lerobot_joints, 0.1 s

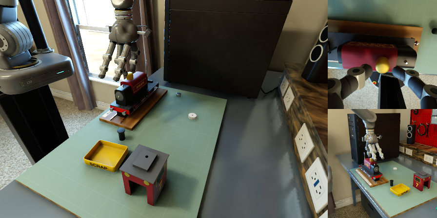R joints -36 11 -9 114 -15 64 88, 465 214 209, 0 0 -100, 18 -98 0, 35, tips 0 -30 176, 30 125 157, 0 28 178, -30 124 157. Torso joints 773. Base. Camera 938 -273 456, -44 71 -55, 84 54 2
{"j1.pos": -36.1, "j2.pos": 11.5, "j3.pos": -9.2, "j4.pos": 113.9, "j5.pos": -15.3, "j6.pos": 64.3, "j7.pos": 88.0, "grip.pos": 23, "thumb_x.pos": 0.0, "thumb_y.pos": -30.0, "thumb_z.pos": 175.7, "index_x.pos": 30.3, "index_y.pos": 125.0, "index_z.pos": 156.8, "middle_x.pos": 0.0, "middle_y.pos": 28.2, "middle_z.pos": 178.0, "ring_x.pos": -30.3, "ring_y.pos": 124.2, "ring_z.pos": 157.2, "t1.pos": 772.5, "forward.pos": 0.0, "left.pos": 0.0, "turn_left.pos": 0.0}

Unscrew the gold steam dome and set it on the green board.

{"j1.pos": -38.6, "j2.pos": 11.8, "j3.pos": -11.8, "j4.pos": 114.0, "j5.pos": -14.4, "j6.pos": 63.9, "j7.pos": 111.2, "grip.pos": 23, "thumb_x.pos": 0.0, "thumb_y.pos": -30.0, "thumb_z.pos": 175.3, "index_x.pos": 30.3, "index_y.pos": 124.3, "index_z.pos": 157.3, "middle_x.pos": 0.0, "middle_y.pos": 28.3, "middle_z.pos": 177.9, "ring_x.pos": -30.3, "ring_y.pos": 123.7, "ring_z.pos": 157.6, "t1.pos": 772.5, "forward.pos": 0.1, "left.pos": 0.0, "turn_left.pos": 0.0}
